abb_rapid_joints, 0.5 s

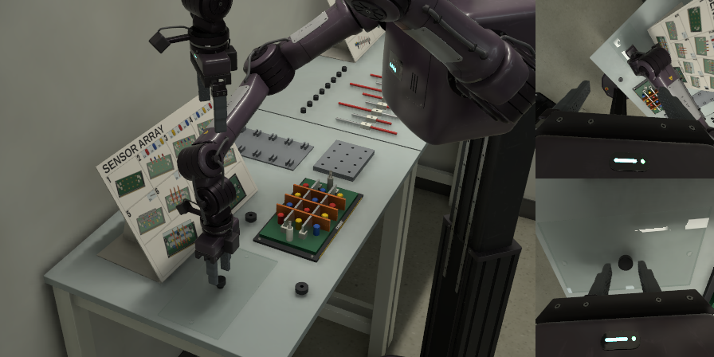R joints 55 13 -80 57 -71 -29 -10, 501 -65 899, 0 0 -100, -70 -71 0, 42. L joints 131 1 -116 75 -78 46 159, 513 -10 1336, 0 0 -100, 0 -100 0, 110. Torso joints 935. Base. Camera 764 1111 1967, -25 -79 -56, -95 30 0
T_ROB_R: MoveAbsJ [54.9,13.4,-79.6,57.4,-70.7,-28.6,-9.5], vmax, fine, tool0;
T_ROB_R: g_MoveTo 41.9;
T_ROB_L: MoveAbsJ [131.1,0.6,-116.5,74.6,-78.0,46.0,159.1], vmax, fine, tool0;
T_ROB_L: g_MoveTo 110.0;
Set_torso [934.8];
Set_base [0.0,0.0,0.0];

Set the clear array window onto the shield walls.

T_ROB_R: MoveAbsJ [54.7,13.5,-79.7,57.5,-70.3,-28.7,-9.6], vmax, fine, tool0;
T_ROB_L: MoveAbsJ [131.0,0.5,-116.5,74.5,-78.0,46.0,159.0], vmax, fine, tool0;
